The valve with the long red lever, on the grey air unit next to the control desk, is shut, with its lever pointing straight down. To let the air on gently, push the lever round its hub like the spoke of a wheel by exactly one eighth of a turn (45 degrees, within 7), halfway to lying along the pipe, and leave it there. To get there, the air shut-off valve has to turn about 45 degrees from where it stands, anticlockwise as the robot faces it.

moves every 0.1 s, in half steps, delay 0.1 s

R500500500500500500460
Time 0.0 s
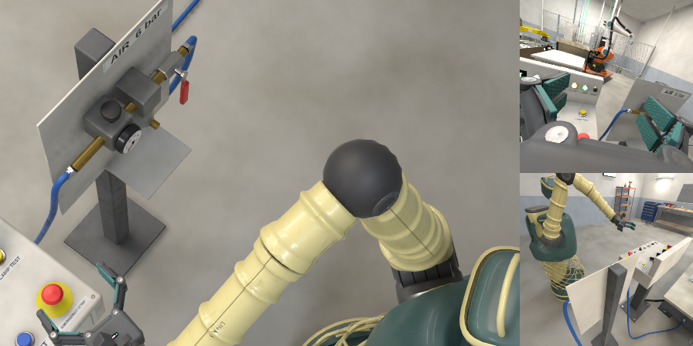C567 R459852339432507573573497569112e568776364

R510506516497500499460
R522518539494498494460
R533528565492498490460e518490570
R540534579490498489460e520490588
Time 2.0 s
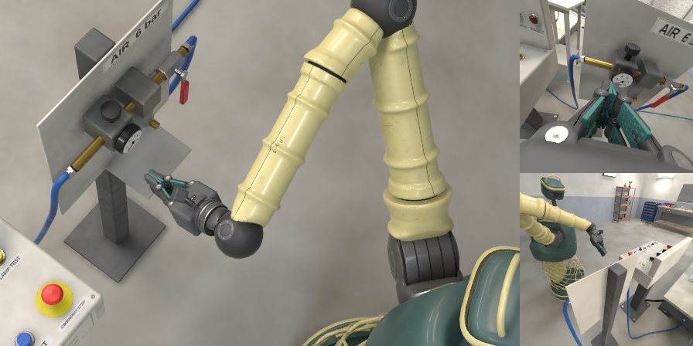C567 R493881402435549558565497576000e588803460

R521520543494498496500e507632601
R523520543496498495500e510638590
R526520544495500493500e511644581
R524520545495500493500e513648569
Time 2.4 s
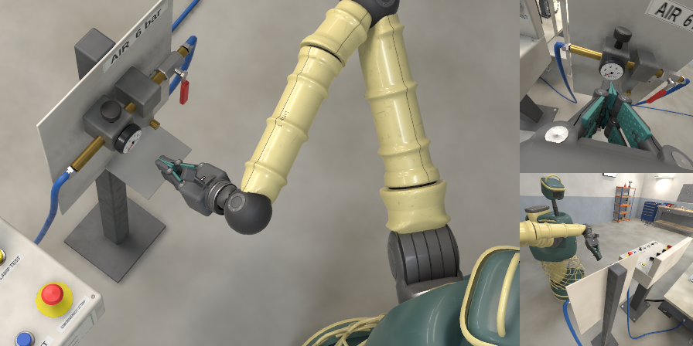C567 R498885412437554555564498577000e590832483

R524520545496500495500e516648558
R525522547495498493500e521652548
R525522547494498494500e524656538
R527522548494500494500e524650526
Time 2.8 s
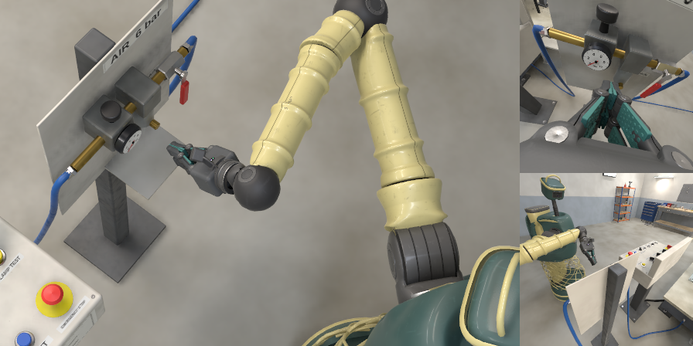C567 R503890422439560551563498578000e594866496

R528524550494500494500e527646516
R530526555493498492500e541644509
R532528561493498492500e549632500
R536530568492500490500e560612496
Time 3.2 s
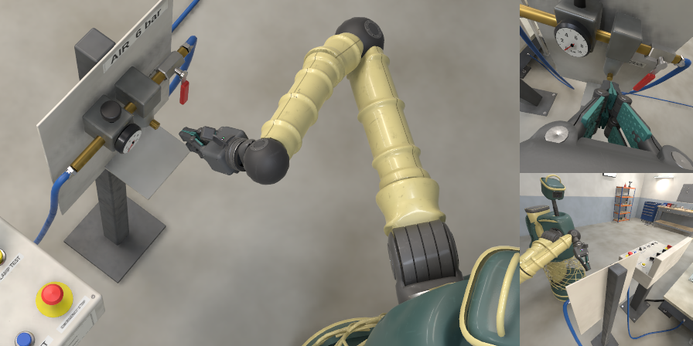C567 R510895433441567546562500579000e602900500

R539532571492498490500e578592494
R534526562493498492500e575564495
R527518548495500493500e558538497
R515510526498500494500e534516499
